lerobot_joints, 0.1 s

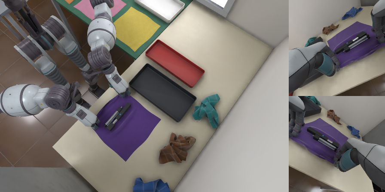R joints -2 32 -28 127 0 -74 42, 430 -153 20, -1 0 -100, 100 0 -1, 0, tips 22 53 151, 31 69 154, 6 65 153. L joints 5 25 -39 124 -8 -79 46, 436 57 19, 0 -1 -100, -100 0 0, 0, tips 22 -52 151, 30 -69 154, 6 -66 152. Torso joints 568. Base. Camera 784 -165 1047, -21 27 -94, 78 63 0
{"right_j1.pos": -1.7, "right_j2.pos": 31.9, "right_j3.pos": -28.2, "right_j4.pos": 127.0, "right_j5.pos": -0.3, "right_j6.pos": -73.7, "right_j7.pos": 41.8, "right_grip.pos": 0, "right_thumb_x.pos": 22.0, "right_thumb_y.pos": 53.0, "right_thumb_z.pos": 151.3, "right_index_x.pos": 30.7, "right_index_y.pos": 68.9, "right_index_z.pos": 154.0, "right_middle_x.pos": 6.5, "right_middle_y.pos": 65.4, "right_middle_z.pos": 152.5, "left_j1.pos": 4.8, "left_j2.pos": 24.7, "left_j3.pos": -38.8, "left_j4.pos": 124.0, "left_j5.pos": -8.2, "left_j6.pos": -79.2, "left_j7.pos": 46.4, "left_grip.pos": 0, "left_thumb_x.pos": 21.5, "left_thumb_y.pos": -52.3, "left_thumb_z.pos": 150.7, "left_index_x.pos": 29.8, "left_index_y.pos": -68.5, "left_index_z.pos": 153.6, "left_middle_x.pos": 5.5, "left_middle_y.pos": -66.3, "left_middle_z.pos": 151.9, "t1.pos": 568.2, "forward.pos": 0.0, "left.pos": 0.0, "turn_left.pos": 0.0}

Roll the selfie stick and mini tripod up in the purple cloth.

{"right_j1.pos": -1.4, "right_j2.pos": 31.8, "right_j3.pos": -28.2, "right_j4.pos": 127.0, "right_j5.pos": -0.1, "right_j6.pos": -74.1, "right_j7.pos": 41.7, "right_grip.pos": 0, "right_thumb_x.pos": 24.6, "right_thumb_y.pos": 72.0, "right_thumb_z.pos": 143.0, "right_index_x.pos": 29.6, "right_index_y.pos": 52.9, "right_index_z.pos": 148.0, "right_middle_x.pos": 6.7, "right_middle_y.pos": 62.4, "right_middle_z.pos": 151.1, "left_j1.pos": 5.0, "left_j2.pos": 24.7, "left_j3.pos": -38.8, "left_j4.pos": 124.2, "left_j5.pos": -8.2, "left_j6.pos": -79.6, "left_j7.pos": 46.3, "left_grip.pos": 0, "left_thumb_x.pos": 23.8, "left_thumb_y.pos": -70.1, "left_thumb_z.pos": 143.4, "left_index_x.pos": 29.2, "left_index_y.pos": -55.0, "left_index_z.pos": 148.3, "left_middle_x.pos": 5.8, "left_middle_y.pos": -63.7, "left_middle_z.pos": 150.8, "t1.pos": 567.8, "forward.pos": 0.0, "left.pos": 0.1, "turn_left.pos": 0.0}
